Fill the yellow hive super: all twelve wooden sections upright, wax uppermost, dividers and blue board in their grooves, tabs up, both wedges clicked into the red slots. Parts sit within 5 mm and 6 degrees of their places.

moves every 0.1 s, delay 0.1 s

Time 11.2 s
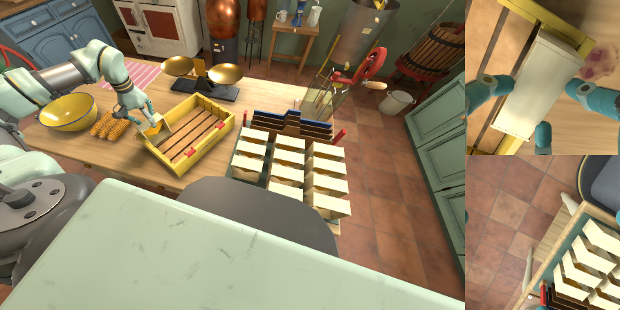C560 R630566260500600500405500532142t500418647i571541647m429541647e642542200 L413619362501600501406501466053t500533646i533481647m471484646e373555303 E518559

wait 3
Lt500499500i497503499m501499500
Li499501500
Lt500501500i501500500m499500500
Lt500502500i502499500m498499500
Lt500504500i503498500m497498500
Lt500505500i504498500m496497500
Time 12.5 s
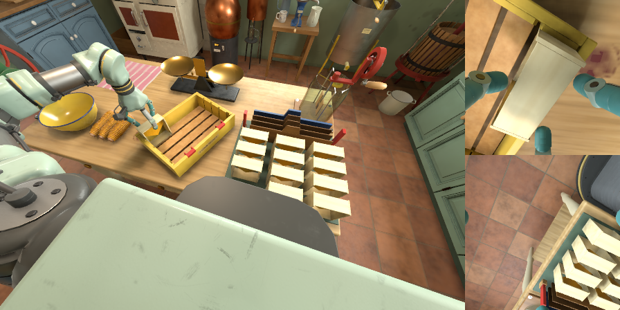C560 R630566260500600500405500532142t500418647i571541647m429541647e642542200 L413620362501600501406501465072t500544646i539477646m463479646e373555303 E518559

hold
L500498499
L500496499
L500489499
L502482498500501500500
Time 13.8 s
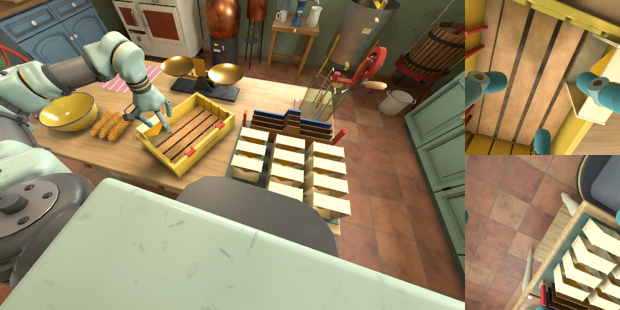C560 R630566260500600500405500532142t500418647i571541647m429541647e642542200 L440609348501600501401501486074t500544646i539477646m461478646e378554311 E518559

L569496461499516500500
L569496460499517500500
L569496460500517500500
L569495461500517500500
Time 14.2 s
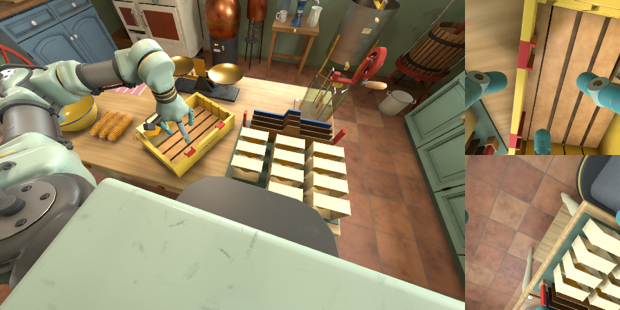C560 R630566260500600500405500532142t500418647i571541647m429541647e642542200 L460608336500600501400500504074t500544646i539477646m461478646e391557324 E518559

L569495461500516500500
L569495461499516500500
L569496461499516500500
L569496461500516500500
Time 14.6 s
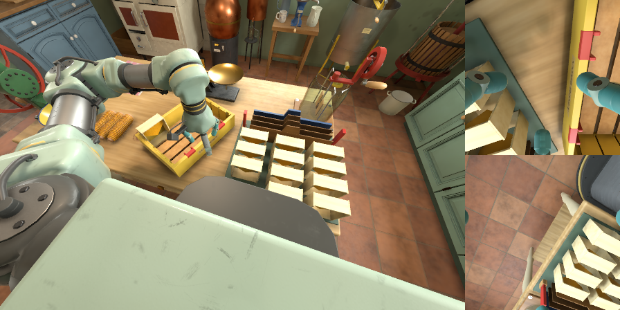C560 R630566260500600500405500532142t500418647i571541647m429541647e641542200 L484607323500600500403500522074t500544646i539477646m461478646e413560337 E518559

R499498498 L569496460500516500500
L568496460500516500500
L568496460500517499500
L568495461500517499500
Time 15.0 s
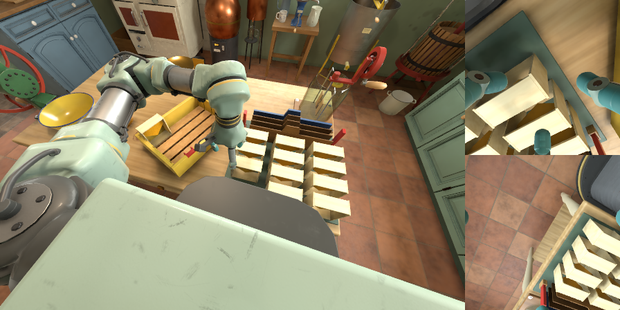C560 R630566260500600500405500532142t500418647i571541647m429541647e641542200 L502606313500600501407499537074t500544646i539477646m461478646e442561344 E518559

L568495461500516499500
L566495462499516500500
L556496467499513500500
L543497474500511500500
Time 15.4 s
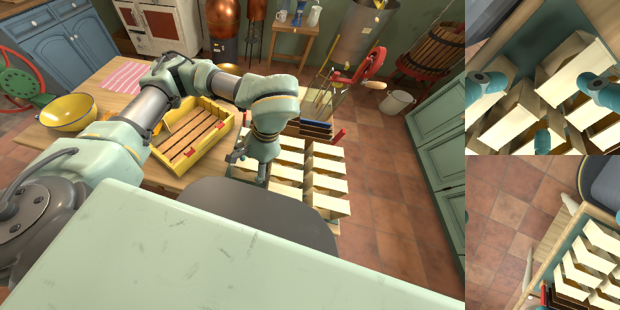C560 R629566260500600500405500532142t500418647i571541647m429541647e641542200 L522605302499600500414499552074t500544646i539477646m461478646e468560343 E518559

L526498483
L513498491
hold
hold
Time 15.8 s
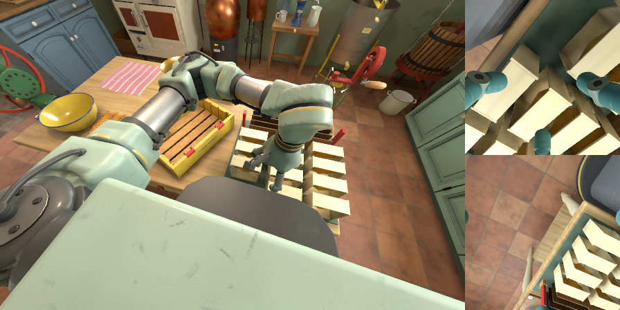C560 R629566260500600500405500532142t500418647i571541647m429541647e641542200 L529605298499600501417499556074t500544646i539477646m461478646e476559341 E518559

hold
hold
B500500499
B500500489
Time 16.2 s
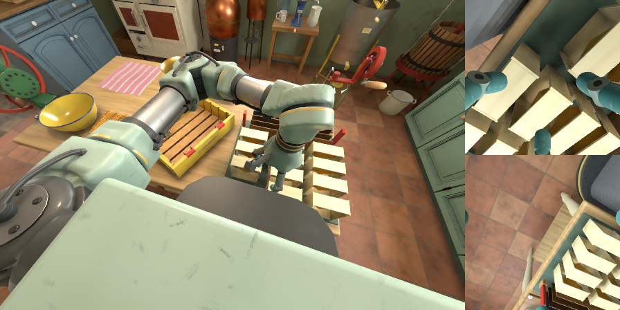C560 R629566260500600500405500532142t500418647i571541647m429541647e641542200 L529605298500600501417499556074t500544646i539477646m461478646e476559341 E518559

B500500472
B500500454
B500500444
B500500444
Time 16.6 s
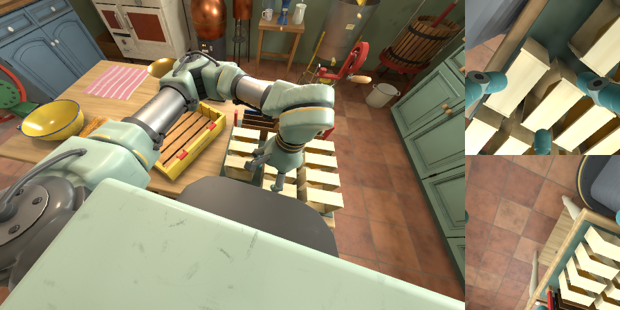C560 R629566260500600500405500532142t500418647i571541647m429541647e641542200 L530605298500600500417500556074t500544646i539477646m461478646e476559340 E518559

B500500454
B500500473
hold
hold
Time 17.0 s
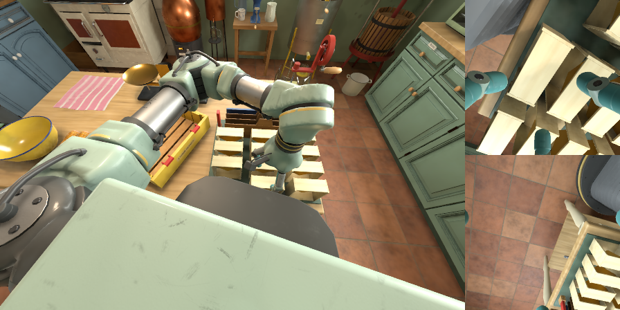C560 R629566260500600500405500532142t500418647i571541647m429541647e641542201 L529605298500600501417499556074t500544646i539477646m461478646e476559341 E518559

hold
hold
L499500499
L498506500
L497514500
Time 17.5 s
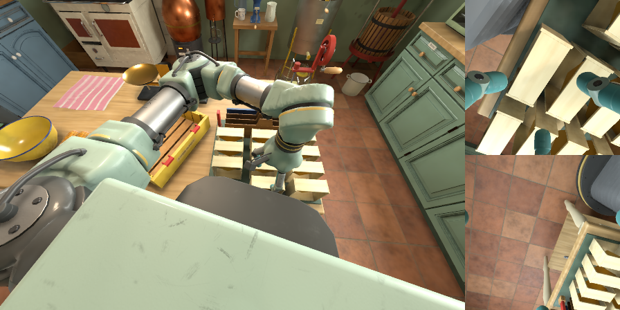C560 R629566260500600500405500532142t500418647i571541647m429541647e641542201 L529605298500600501417499556074t500544646i539477646m461478646e476559341 E518559

L496518501
L497519500
L497513500
hold
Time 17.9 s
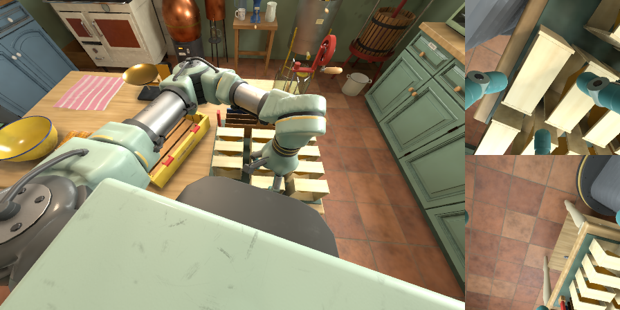C560 R629566260500600500405500532142t500418647i571541647m429541647e641542201 L529611298500600500417499556074t500544646i539477646m461478646e475563341 E518559

hold
hold
hold
L499505500499500500500
L500511500
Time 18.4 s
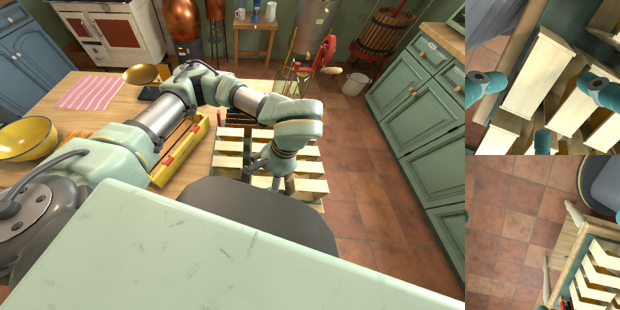C560 R629566260500600500405500532142t500418647i571541647m429541647e641542201 L529611298500600500417500556074t500544646i539477646m461478646e474564341 E518559

L500518500
L500520499
L499520499
L499517499
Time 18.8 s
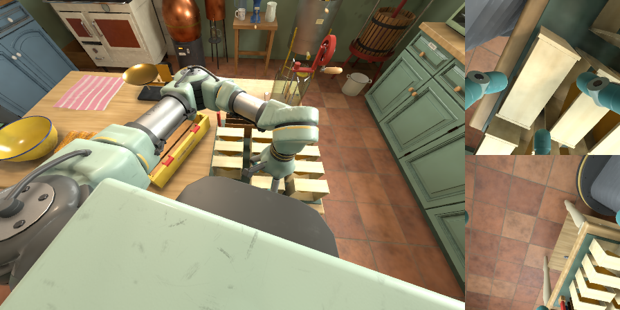C560 R629566260500600500405500532142t500418647i571541647m429541647e641542201 L529617298499600500417500556074t500544646i539477646m461478646e474568340 E518559

L499512500
hold
hold
L498500499
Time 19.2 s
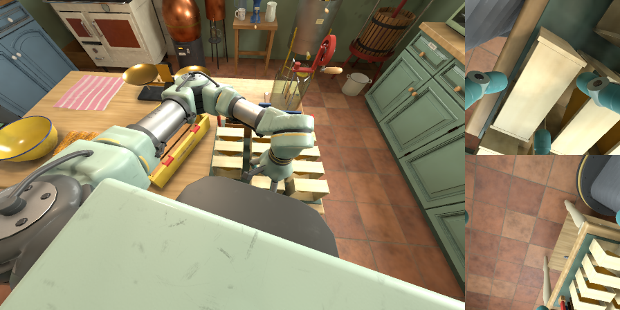C560 R629566260500600500405500532142t500418647i571541647m429541647e641542201 L529620298500600500417500556074t500544646i539477646m461478646e473570340 E518559

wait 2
Lt500496500i497502500m503502500
Lt500489500i490506500m510506500
Li490506500
Lt500497500i496502500m504502500
